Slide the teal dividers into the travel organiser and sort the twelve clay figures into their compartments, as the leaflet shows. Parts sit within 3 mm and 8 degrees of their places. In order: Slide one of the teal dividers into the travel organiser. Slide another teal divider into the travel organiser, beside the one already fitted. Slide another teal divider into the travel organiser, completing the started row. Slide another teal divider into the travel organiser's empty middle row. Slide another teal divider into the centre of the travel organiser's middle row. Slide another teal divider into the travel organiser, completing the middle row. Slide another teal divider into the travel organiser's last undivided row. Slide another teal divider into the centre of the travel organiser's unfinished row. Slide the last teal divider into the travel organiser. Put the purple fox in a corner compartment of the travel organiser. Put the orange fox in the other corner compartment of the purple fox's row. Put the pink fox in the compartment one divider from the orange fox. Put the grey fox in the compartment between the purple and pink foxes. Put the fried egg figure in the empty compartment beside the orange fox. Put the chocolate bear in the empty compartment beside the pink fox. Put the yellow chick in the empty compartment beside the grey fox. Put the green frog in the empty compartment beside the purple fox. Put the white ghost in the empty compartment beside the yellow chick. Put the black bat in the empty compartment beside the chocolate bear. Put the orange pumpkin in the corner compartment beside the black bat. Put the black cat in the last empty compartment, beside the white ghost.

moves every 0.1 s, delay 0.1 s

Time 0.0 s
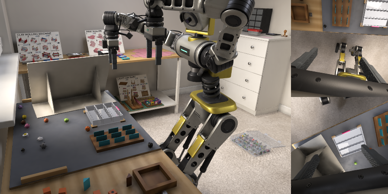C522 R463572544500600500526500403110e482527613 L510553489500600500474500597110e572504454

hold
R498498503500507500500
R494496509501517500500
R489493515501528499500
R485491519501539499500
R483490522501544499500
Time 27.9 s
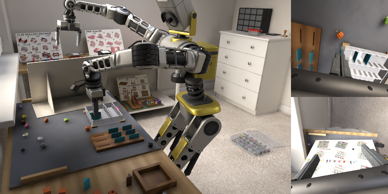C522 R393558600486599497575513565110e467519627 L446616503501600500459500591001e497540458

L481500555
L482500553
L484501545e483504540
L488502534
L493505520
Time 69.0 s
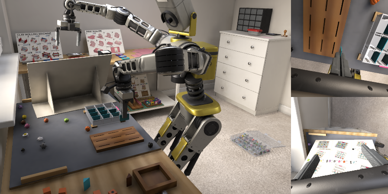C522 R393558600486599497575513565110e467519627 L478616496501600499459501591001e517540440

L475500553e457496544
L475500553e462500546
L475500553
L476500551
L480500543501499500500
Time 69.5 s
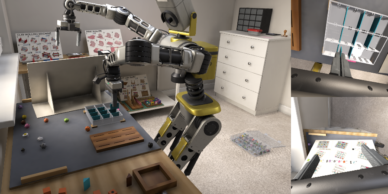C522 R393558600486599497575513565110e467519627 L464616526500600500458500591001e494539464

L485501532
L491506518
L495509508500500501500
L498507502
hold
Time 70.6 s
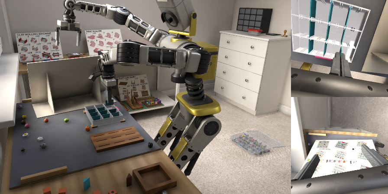C522 R393558600486599497575513565110e467519627 L456619541500600500458500591001e486544478

L500510499e499502502
L500513500
L500514500
L500512500
L500508500
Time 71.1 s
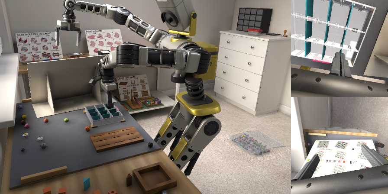C522 R393558600486599497575513565110e467519627 L456625541500600500458500591001e485547479

L500504500
L500502500
hold
hold
hold
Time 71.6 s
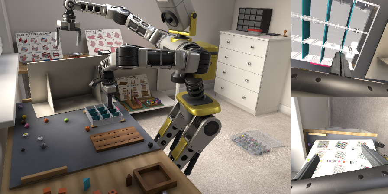C522 R393558600486599497575513565110e467519627 L456627541500600500458500591001e485547479

L500500500500500500512
hold
hold
hold
L500496500
L500489500
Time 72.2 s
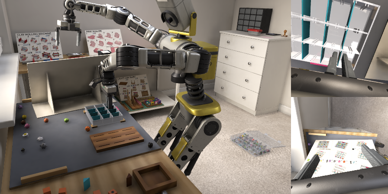C522 R393558600486599497575513565110e467519627 L456626541500600500458500591013e485547479

L501480497500499500500
L502473491500498500500
L505468481500495500500e511478481
L508465471500491500500
L510464463500489500520
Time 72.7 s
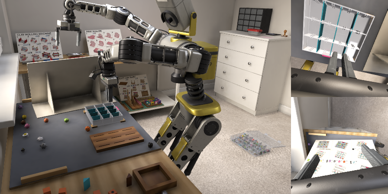C522 R393558600486599497575513565110e467519627 L459611533499600500451500587013e491538470

L511463460500488499500
L511461459500488499500
L511461459500488500500
L511461459499488500500e533483472
L511461459499488499500e533485475
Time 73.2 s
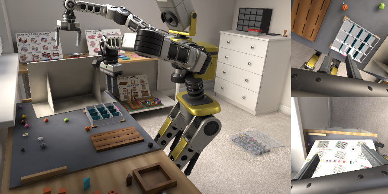C522 R393558600486599497575513565110e467519627 L465592513499600501434499575033e504530455

L511463460500488499500e532489478
L510465462500488499500
L508472469500491499500
L505481480499494500500
L502490489499497500500
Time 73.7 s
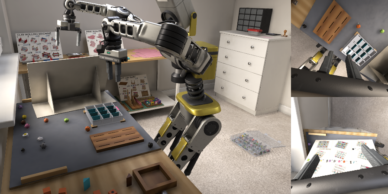C522 R393558600486599497575513565110e467519627 L470573493499600500420499560033e522524442

L500496496
hold
hold
R500498500 L500498500
R500493500e500493500 L500493500e500491500
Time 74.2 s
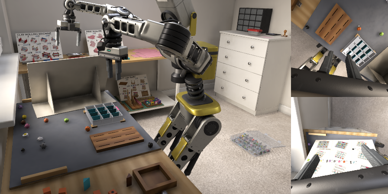C522 R393558600486599497575513565110e467519627 L470571492500600500420500559033e523524442

R500485500e500484501 L500485500e500483500
R500478500e500479500 L501479500e500479500
R500474500e500478497 L500474500e500477501
R500476500e500479497 L500475500e500478501
R500479500e500480499 L500479500e500480500
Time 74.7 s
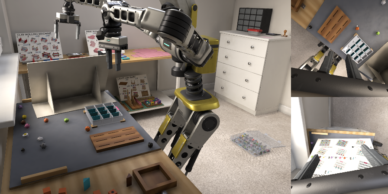C522 R393546600486599497575513565110e467508626 L470559491500600500420500559033e523513443

R500480500e500480500 L500481500e500480500
R500480500e500480500 L500480500e500480500
R500481500e500481501 L500481500e500481500
R500481500e500481501 L500481500e500481500
R500483500e500481502 L500483500e500481500
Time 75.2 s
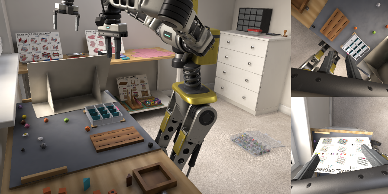C522 R393535600486599497575513565110e467497626 L470548491500600500420500559033e523502443

R500489500e500482503 L500488500e499483499
R500496500
hold
hold
hold
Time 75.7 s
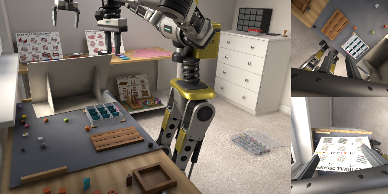C522 R393532600486599497575513565110e467493627 L470546491500600500420500559033e523498442

hold
hold
B500500496
B500500489
B500500481
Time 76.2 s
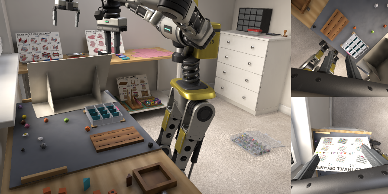C522 R394532601486599497576513564110e467493627 L470545492500600500420500560033e522498442

R500500501 B500500474
R500500502 L500500501 B500500467
B500500461
B500500455
B500500448
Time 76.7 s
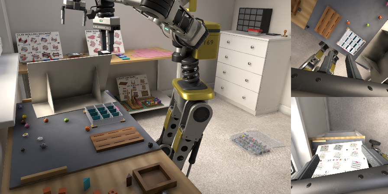C522 R400532621485599499583513554110e476493637 L462545503500600500428500569033e510498447

B500500443
R501500501 B500500438
L500500501 B500500433
B500500429
B500500426
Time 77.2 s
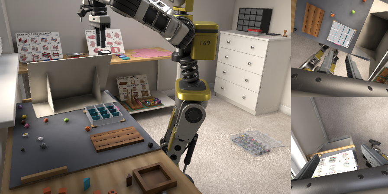C522 R423532660485599502594513530110e501493656 L451545530500600500449500586033e480498464

B500500424
L500499500 B500500421
B500500419
B500500419
L500500500 B500500419
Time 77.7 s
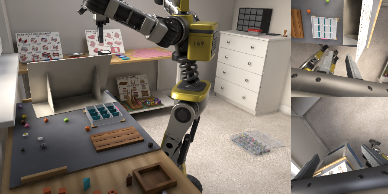C522 R456532693487599506599513503110e527493666 L447545560500600500475500597033e460498485

B500500419
B500500420
B500500422
B500500424
B500500427
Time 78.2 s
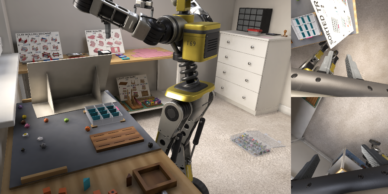C522 R506532718489599510594513470110e568493669 L454545595500600500508500600033e440498525

B500500431
B500500436
B500500441
B500500446
B500500451
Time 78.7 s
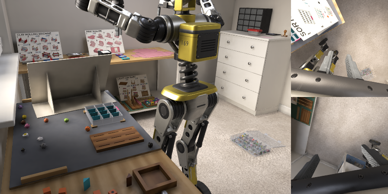C522 R546532725492599513584513448110e594493663 L466545619500600500532500595033e435498554

B500500457
R499500500 B500500463
L499500499 B500500470
B500500478
B500500485
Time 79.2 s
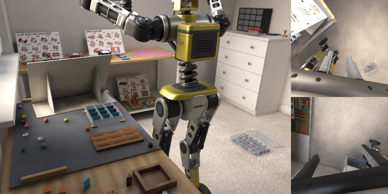C522 R567532725494599513577513438110e606493658 L474545629500600500544500590033e435498568

R498500500 B500500492
hold
hold
R500499500
hold
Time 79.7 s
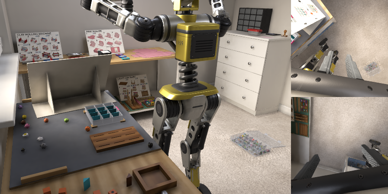C522 R570532725494599514576513436110e609493656 L476545631500600500546500589033e436498571

hold
hold
B502500500
B509500500
B518500500
B528500501
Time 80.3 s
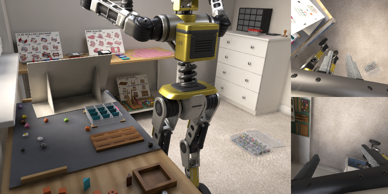C522 R569531728494599514576513436110e607493660 L474545634500600501546500589033e434498575

B537500501
B545500501
B551500501
B556500501
B561500501
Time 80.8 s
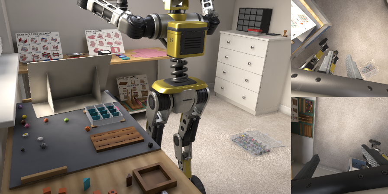C522 R558531752494599514576513437110e597493683 L464545658500600500545500589033e424498598

B565500501
B567500501
B567500501
B566500502
B564500502
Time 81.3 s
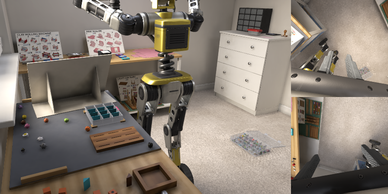C522 R544532783494599513576513437110e584493711 L450545688500600500545500589033e412498625

B560500501
B555500501
B549500501
B543500501
B535500500
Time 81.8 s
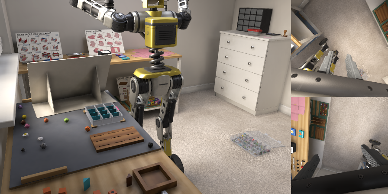C522 R529532813494599513577513437110e569493745 L436545718500600500544500590033e397498658

B526500500
B516500500
B507500501
B501500509
B500500525
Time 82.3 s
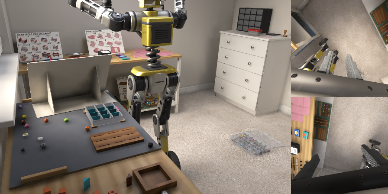C522 R526532821494599513577513438110e565493753 L433545725500600500544500590033e394498665

L499500499 B500500541
R497500500 B500500549
B501500546
B501500534
B500500516
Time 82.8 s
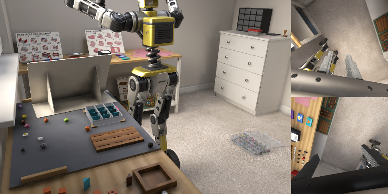C522 R499531820492599512586513450110e550493759 L422545711500600500530500596033e393498647

R502501501 L501500501
hold
hold
hold
hold
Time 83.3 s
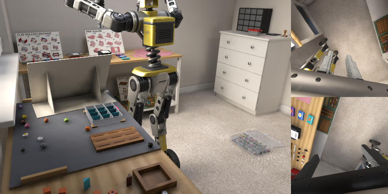C522 R497532820492599512586513451110e548493760 L422545710500600500528500596033e394498644

hold
L496503494500499502500
L490506485499497504500
L481511472498494506500
L474516462498492509500
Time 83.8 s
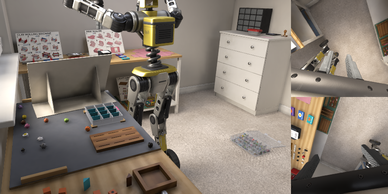C522 R497532820492599512586513451110e548493760 L417548704494600499523503597033e392500638

L470519455497491511500
L468520452496490511500
L468520451495490511500e498520458
L468520450495489512500e501523459
L468519450495489512500e503528459
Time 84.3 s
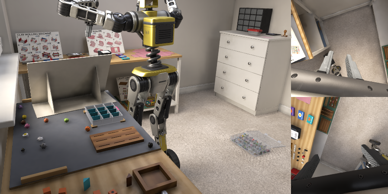C522 R497532820492599512586513451110e548493760 L400559677475596489503512599033e390511615

L468519449494489510500
L469519449495490508500
L472518452496491506500
L481512467497494504500
Re500500500 L490506481498497502500e509509484
